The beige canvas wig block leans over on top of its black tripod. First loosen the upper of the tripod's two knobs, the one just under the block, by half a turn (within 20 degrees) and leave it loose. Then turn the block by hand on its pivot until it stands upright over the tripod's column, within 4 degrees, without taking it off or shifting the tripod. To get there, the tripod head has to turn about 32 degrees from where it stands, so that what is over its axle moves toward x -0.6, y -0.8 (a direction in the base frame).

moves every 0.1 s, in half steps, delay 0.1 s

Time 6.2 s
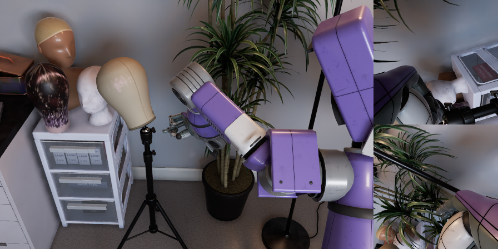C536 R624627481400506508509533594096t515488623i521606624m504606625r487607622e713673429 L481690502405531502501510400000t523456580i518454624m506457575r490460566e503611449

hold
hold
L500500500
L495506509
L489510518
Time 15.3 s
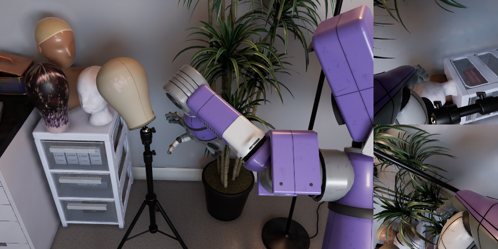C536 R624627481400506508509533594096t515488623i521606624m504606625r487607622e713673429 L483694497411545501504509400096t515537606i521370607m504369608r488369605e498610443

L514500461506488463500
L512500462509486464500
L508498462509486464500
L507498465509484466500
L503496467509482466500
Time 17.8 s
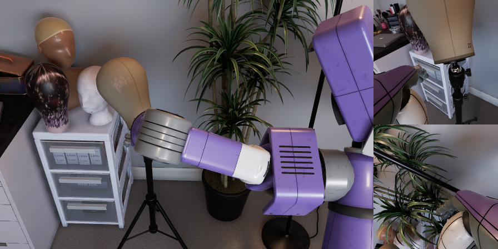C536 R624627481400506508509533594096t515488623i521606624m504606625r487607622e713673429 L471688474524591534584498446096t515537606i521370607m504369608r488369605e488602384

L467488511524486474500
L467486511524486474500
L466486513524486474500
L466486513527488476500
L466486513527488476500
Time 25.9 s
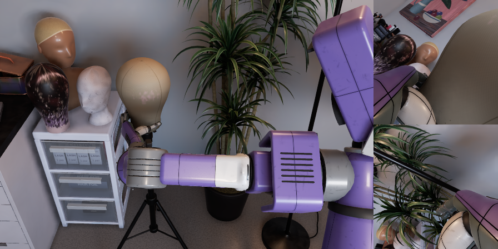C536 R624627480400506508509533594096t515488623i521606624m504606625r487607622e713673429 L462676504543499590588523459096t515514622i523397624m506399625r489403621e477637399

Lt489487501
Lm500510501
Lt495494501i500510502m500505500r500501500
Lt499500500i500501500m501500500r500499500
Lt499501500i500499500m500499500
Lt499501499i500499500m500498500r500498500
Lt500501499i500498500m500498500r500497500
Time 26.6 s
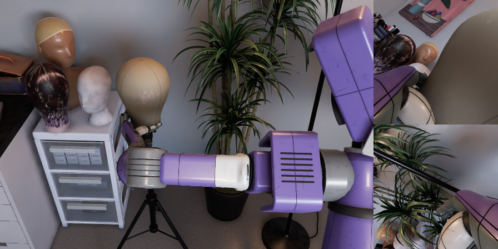C536 R624627481400506508509533594096t515488623i521606624m504606625r487607622e713673429 L462676504543499590588524459096t517518621i522395623m506398625r489403621e477637399

Lt500502499i501498500m500498500r500497500
Lt499504498i500493497m500492498r500488498
Lt499509495i499488494m499488495r499484495
Lt499511492i499485490m498485491r499485493
Lt498512491i499490492m498488491r499486491
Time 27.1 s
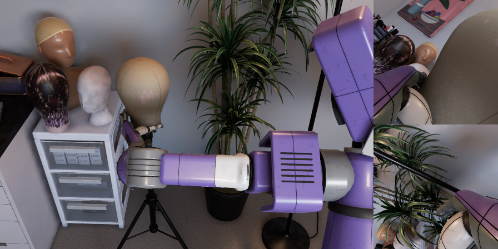C536 R624627481400506508509533594096t515488623i521606624m504606625r487607622e713673429 L462676504543499590587525459096t516525617i522384619m506387622r488388618e477637399

Lt499504496i500496496
Lt500499500m500496498
Lt500496502
hold
hold
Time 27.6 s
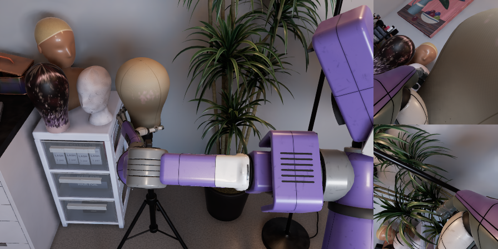C536 R624627481400506508509533594096t515488623i521606624m504606625r487607622e713673429 L462676504543499590587525459096t515529613i521378613m504377615r487377611e477637399

hold
L495500491t500503497i500497497m500497497r500497498
L491500479t500507494i500492494m500493494r500492494
L482500462m500493494r500493494
L476500449t500504496
L467502430e502478473
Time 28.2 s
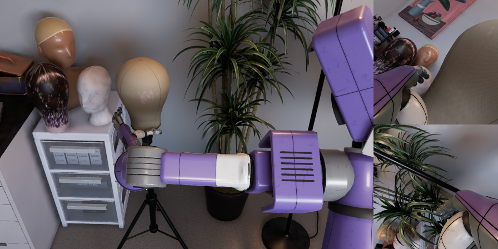C536 R624627481400506508509533594096t515488623i521606624m504606625r487607622e713673429 L459676499543499590588525459096t515535608i522371608m504370609r487370605e477635398

L463502417
L461500419
L467500430
L476500449
L482500462
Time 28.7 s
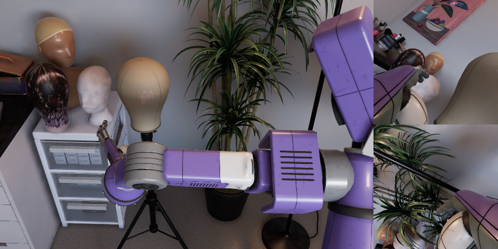C536 R624627481400506508509533594096t515488623i521606624m504606625r487607622e713673429 L451676480543499590588525459096t515536606i521370607m504369608r487369604e478629392

L489502480
hold
hold
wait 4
L502498502
hold
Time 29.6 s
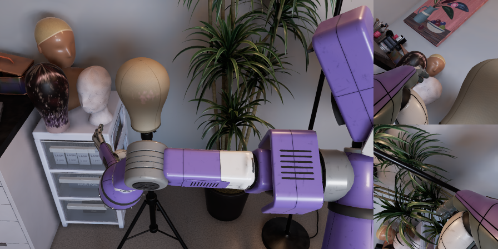C536 R624627481400506508509533594096t515488623i521606624m504606625r487607622e713673429 L449676476543499590588525459096t515536606i521370607m504369608r487369604e478628391

L500500500
hold
hold
hold
hold
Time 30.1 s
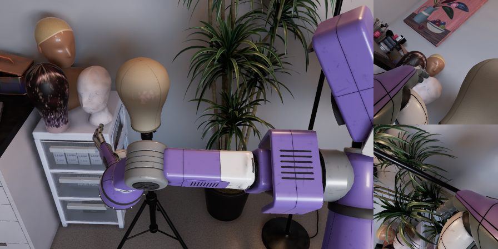C536 R624627481400506508509533594096t515488623i521606624m504606625r487607622e713673429 L449676476543499590588525459096t515536606i521370607m504369608r487369604e478628391

hold
hold
hold
hold
hold
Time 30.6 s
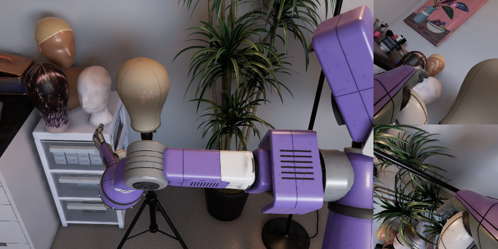C536 R624627481400506508509533594096t515488623i521606624m504606625r487607622e713673429 L449676476543499590588525459096t515536606i521370607m504369608r487369604e478628391

done
